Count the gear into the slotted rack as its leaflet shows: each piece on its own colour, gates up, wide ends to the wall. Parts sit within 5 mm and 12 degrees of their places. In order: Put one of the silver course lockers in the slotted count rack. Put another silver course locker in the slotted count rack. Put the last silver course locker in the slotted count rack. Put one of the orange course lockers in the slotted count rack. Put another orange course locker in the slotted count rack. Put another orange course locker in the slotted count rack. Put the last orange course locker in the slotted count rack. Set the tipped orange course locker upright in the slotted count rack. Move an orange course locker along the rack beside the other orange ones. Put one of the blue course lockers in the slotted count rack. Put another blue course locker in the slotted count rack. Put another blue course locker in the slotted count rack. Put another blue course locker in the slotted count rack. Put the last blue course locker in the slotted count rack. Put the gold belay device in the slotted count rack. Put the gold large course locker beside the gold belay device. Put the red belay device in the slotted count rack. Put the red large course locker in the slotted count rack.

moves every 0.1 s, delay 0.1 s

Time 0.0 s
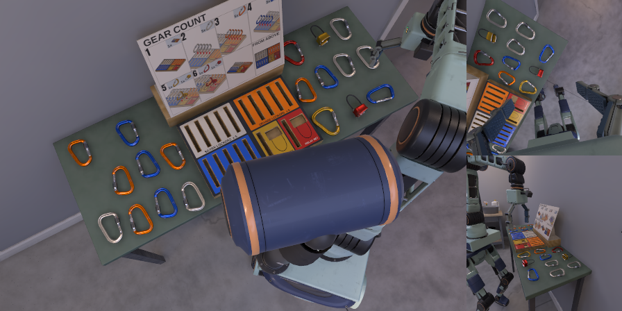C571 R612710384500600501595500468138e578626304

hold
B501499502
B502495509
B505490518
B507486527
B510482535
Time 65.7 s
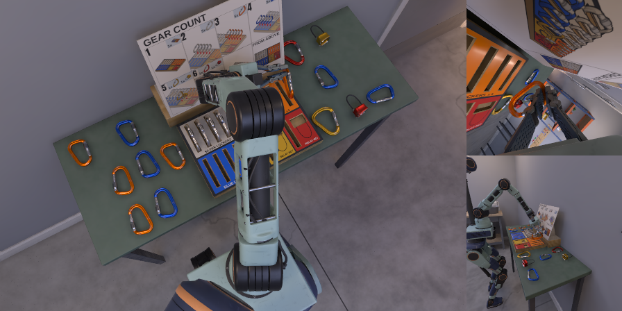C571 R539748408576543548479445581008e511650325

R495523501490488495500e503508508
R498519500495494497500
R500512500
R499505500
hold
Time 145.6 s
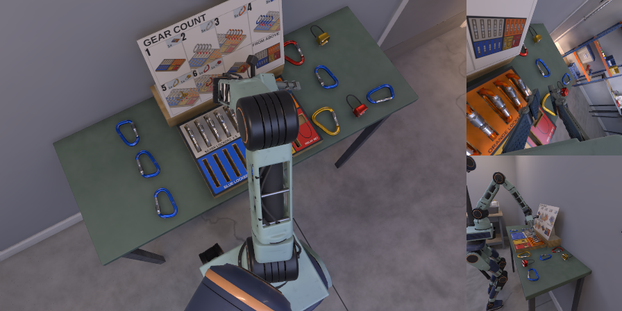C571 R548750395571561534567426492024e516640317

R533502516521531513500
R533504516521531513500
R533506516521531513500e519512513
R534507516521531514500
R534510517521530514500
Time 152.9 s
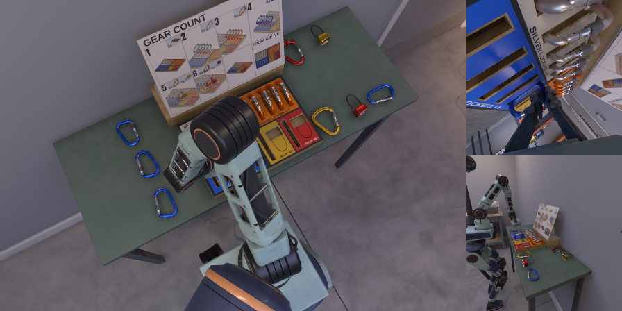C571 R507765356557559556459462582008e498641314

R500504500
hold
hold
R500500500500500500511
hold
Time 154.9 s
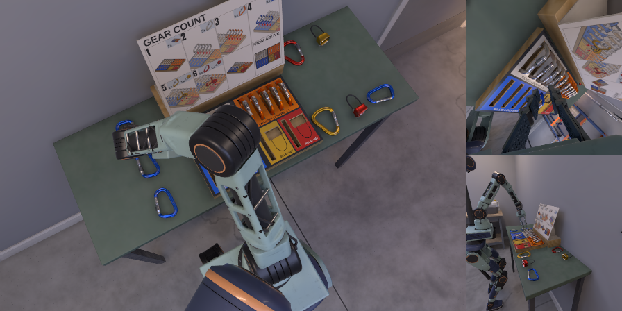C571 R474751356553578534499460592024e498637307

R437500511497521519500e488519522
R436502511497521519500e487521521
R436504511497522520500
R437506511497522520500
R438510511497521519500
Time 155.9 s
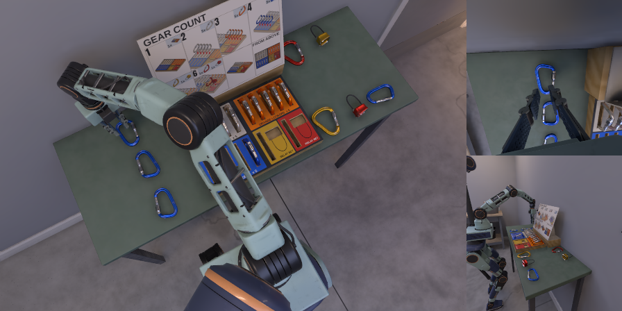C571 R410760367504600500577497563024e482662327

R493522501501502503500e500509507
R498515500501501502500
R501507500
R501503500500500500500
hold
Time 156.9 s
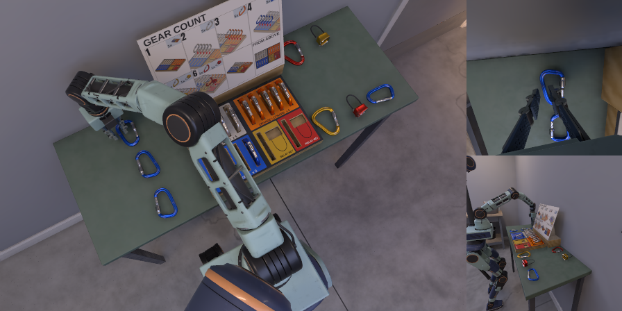C571 R408771367500600500579500561024e481668331

R500513500
R500509500
hold
hold
R500500500500500500476
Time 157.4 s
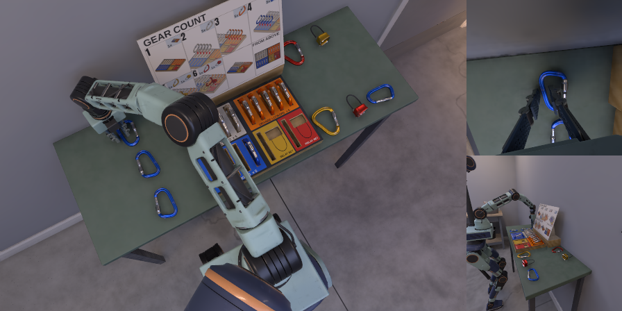C571 R408776367500600500580500560024e479670332

R500500500
hold
hold
hold
hold
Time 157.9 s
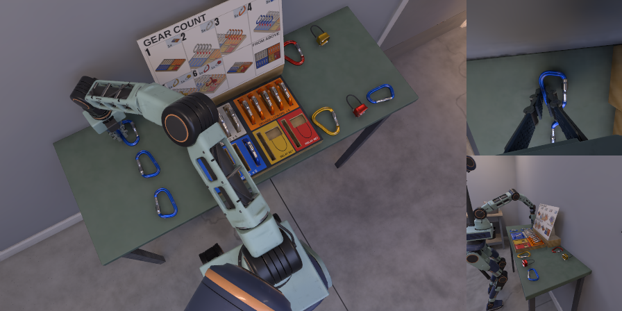C571 R408776367500600500580500560008e479670332

hold
hold
R500495500
R499489498
R495483491500501500500
R491481483500503500500
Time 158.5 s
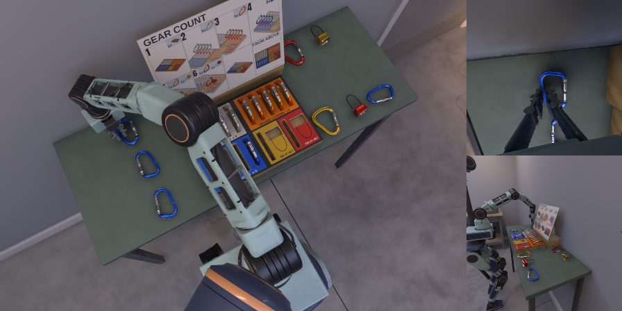C571 R408773366500600500580500560008e480669331

R487483475500505499500
R485489470500506499500
R485496473500505500500
R488501479500504500500
R494505488
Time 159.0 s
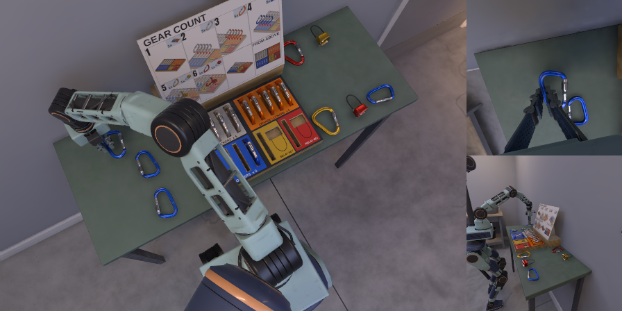C571 R400767353500600500585500553008e476664324

R498507495500501500500
R500505499
hold
hold
R500503500
R500507500
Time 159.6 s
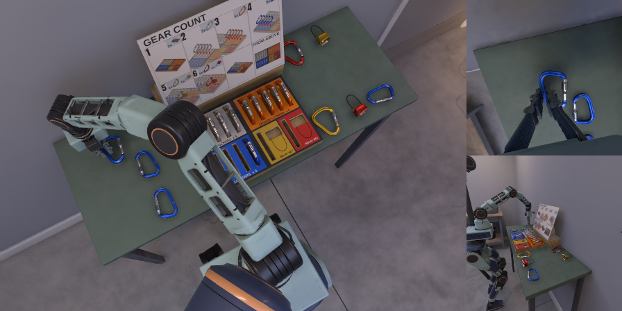C571 R399769351501600500586499551008e474664323

R500512500
R500514500
R500512500
R500507500
R500503500
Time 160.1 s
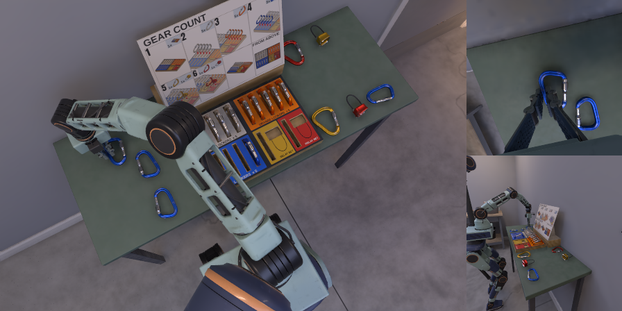C571 R399775351501600500586499551008e473667324

hold
hold
hold
R500500500500500500511
hold
hold
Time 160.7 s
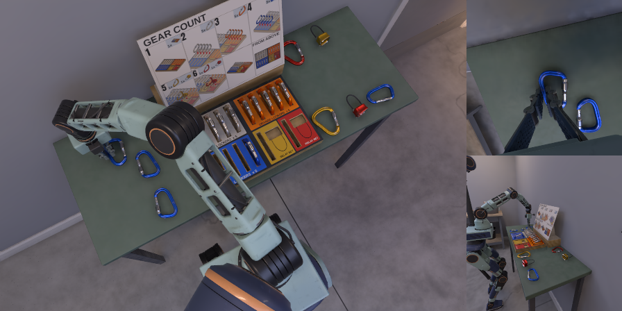C571 R399776351501600500586499551009e473667324

hold
R500496500e503500502
R500490500
R501483500500500500504
R500477501500499501500
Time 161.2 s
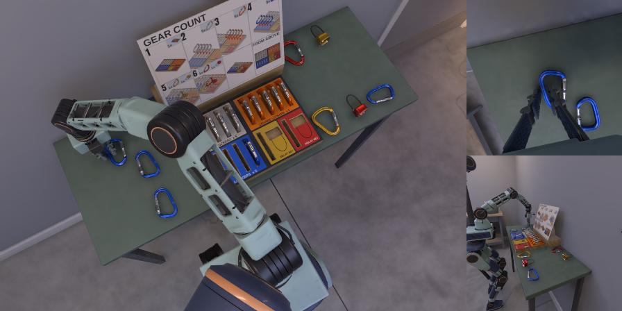C571 R399774351501600500586499551019e474667325

R501477504502493505500
R504481507505484511500
R505487509508476517500
R506492512509471520500
R506497513509468522500
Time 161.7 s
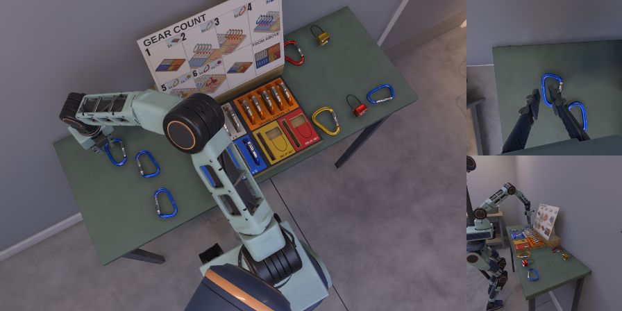C571 R401764353484599506572507569023e486656324

R506499513510467523500e559507529
R506500513510467523500
R505501512510468522500
R505503512509471520500
R505507510507476517500
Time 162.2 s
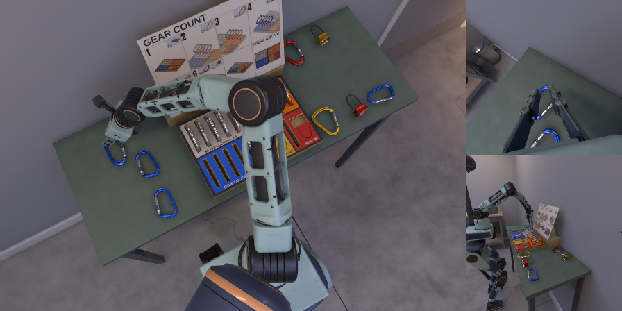C571 R404764360443582502514508599023e517663339

R503510508505484513500
R501511504502492507500
R500509500
hold
hold
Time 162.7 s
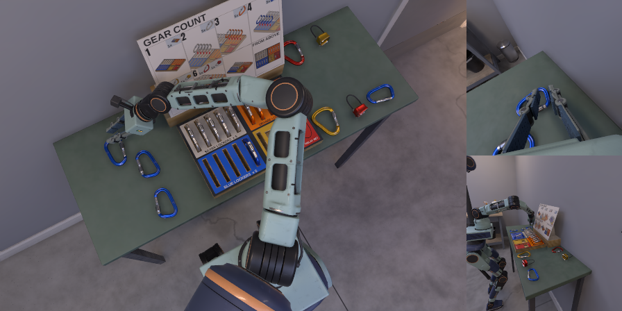C571 R406768364430571491487500599023e534686350

hold
hold
R499505500
R498510501
R497515501
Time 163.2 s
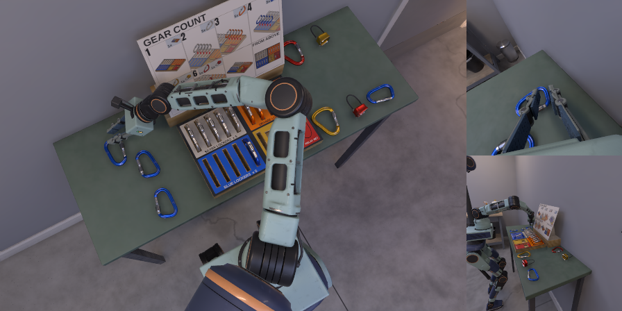C571 R405770363430571491487500599023e533686350

R498516500500499500500
R499513500
R500509500
R500505500
hold
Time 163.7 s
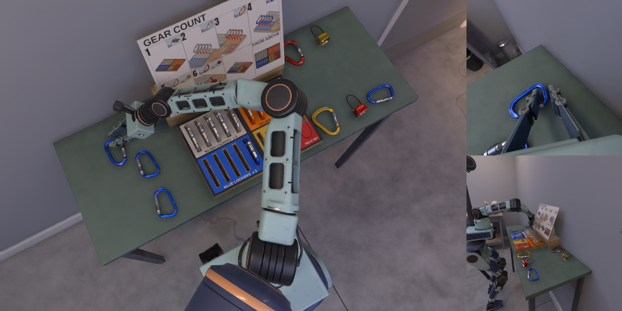C571 R405776364430571490486500599023e532691352

hold
R500500500500500500490
R500500500500500500476
hold
hold
hold
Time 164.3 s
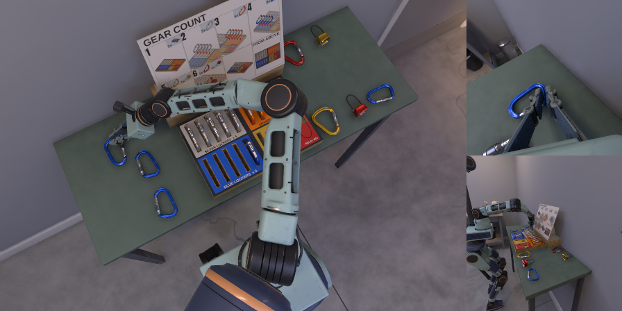C571 R405777364430571490486500599009e532691352

hold
hold
hold
R502495497
R505489492
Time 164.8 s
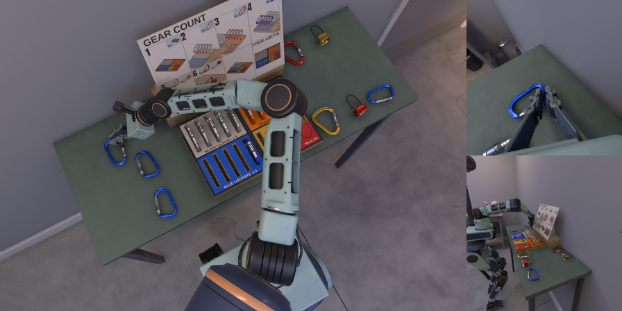C571 R405777364430571490486500599008e532691352

R510479485501500499500
R516472480501500497500
R526466475503500494500
R536465475505500490500
R546468478507500485500e511438458
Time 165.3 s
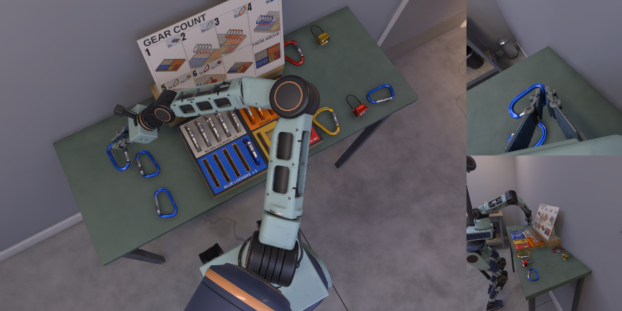C571 R412764355433574493487497599008e536673345

R553474483510500481500e507440451
R558482490512500477500e498444446
R560488495513500474500
R562493500514500472500
R565497503515501471500
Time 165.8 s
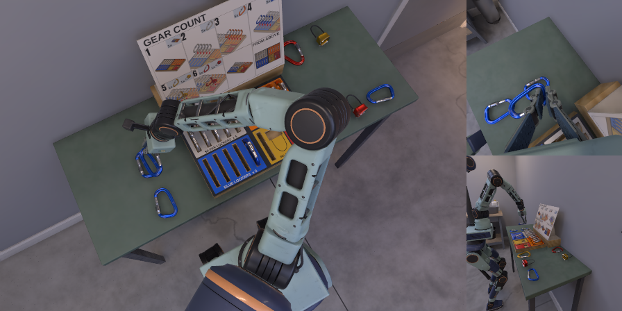C571 R441752347464593511484482597008e537640316

R565500506516501470500
R565500507516501470500e470484466
R562501506516501471500e476493483
R561502506515501472500e480500500
R553503506514501475500e484506515
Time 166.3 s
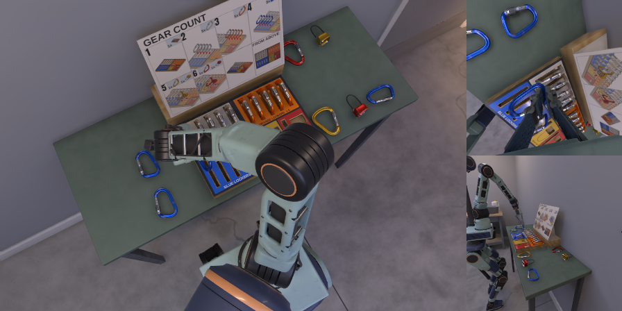C571 R476752349515591539472466590008e523628295

R544506506512501479500
R534509504509500484500
R524511503507500488500
R513511502504500493500
R505509501
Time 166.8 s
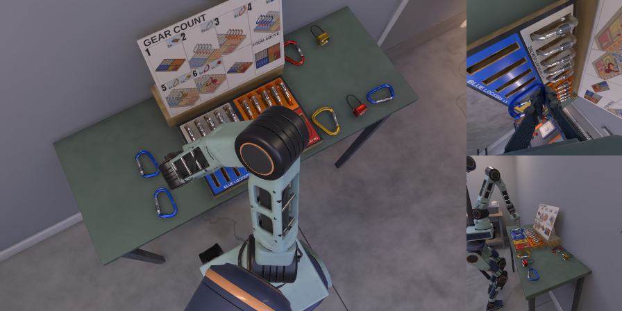C571 R498755352544571555460461583008e516633306

R502505499500500499500
hold
hold
hold
R499504500500501500500
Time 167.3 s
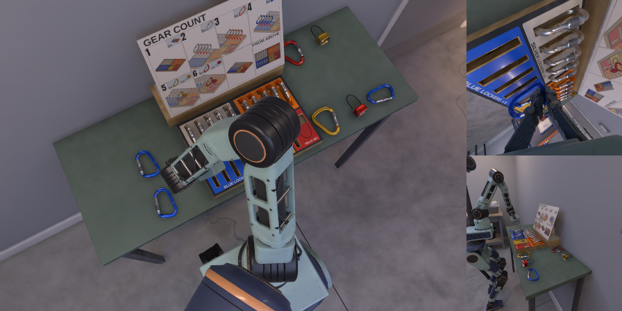C571 R500758352546569556459461582008e514635310

R499509501501501500500
R500512501
R500512500
R500512499
R500511500
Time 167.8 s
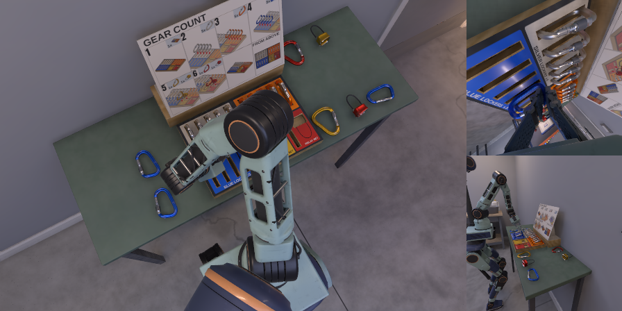C571 R500762352546569556459460582008e512639316

R500509500e499509512
R500508500
hold
hold
hold
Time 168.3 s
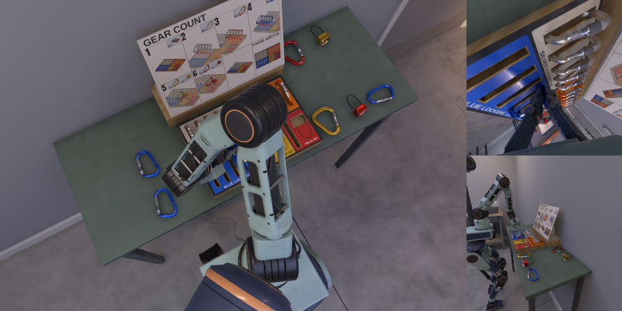C571 R500767352546569556459460582008e511643321

R500500500
R500500500500500500511
hold
hold
hold
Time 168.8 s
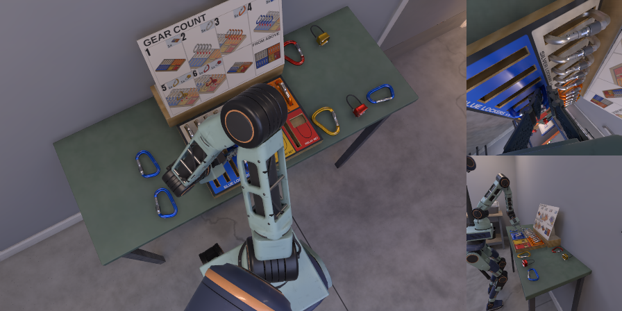C571 R500767352546569556459460582019e511643321

R499500499
R495497496
R491493493500500500505
R488488489
R487486489500501500500
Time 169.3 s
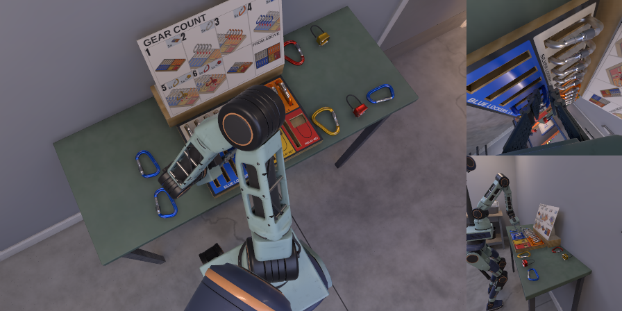C571 R497765350546569556459460582023e510642320

R488487492503504502500
R489490496506508504500
R485495497512515507500
R478499496518522511500
R473502495522527513500
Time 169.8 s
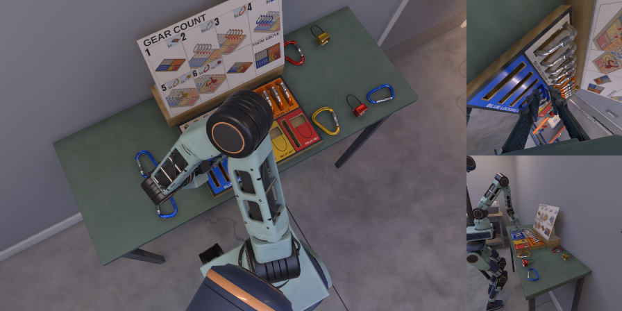C571 R489760346550565557478446581024e504641316

R471502494523530514500e461526512
R470503493524530514500e462526509
R471503493525530514500e464524503
R471503493525530515500e467521499
R471502494524529515500e471519497
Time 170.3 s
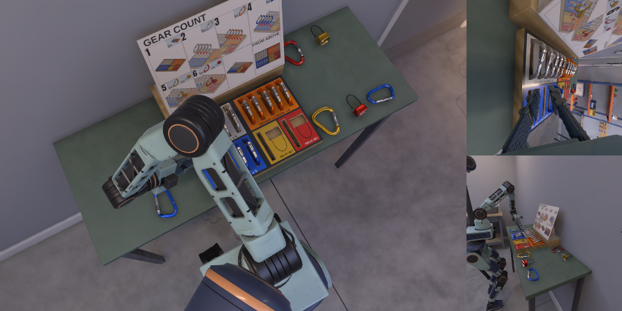C571 R473761342566555551534417545024e484654321

R471503494524529515500e474518496
R471503493524529515500e476517495
R471503493524529515500e478515494
R470503493525530515500e480514493
R471503493525529515500e482513493
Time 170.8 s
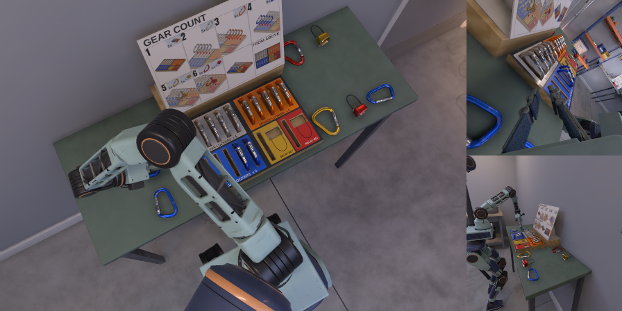C571 R456762339576555536564427477024e469664319

R471503493524529515500
R471503493524529515500
R470503493524530515500
R471503493523528514500
R473504494522527513500e487502483
